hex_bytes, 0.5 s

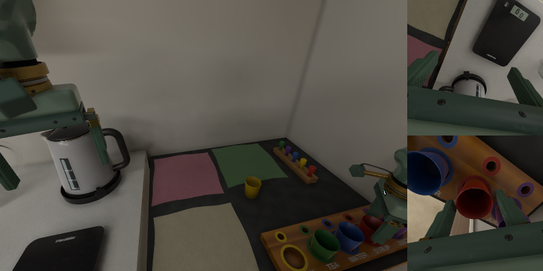R 436 417 265, 0 100 0, 51 0 86, 64. L -226 180 211, 0 100 0, -88 0 -47, 110. Base. Head -28 30. Camera 1363, 0 50 87, 100 0 0

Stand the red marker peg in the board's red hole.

8F29345A280E7EA96779B800800800800800800000800800800800800
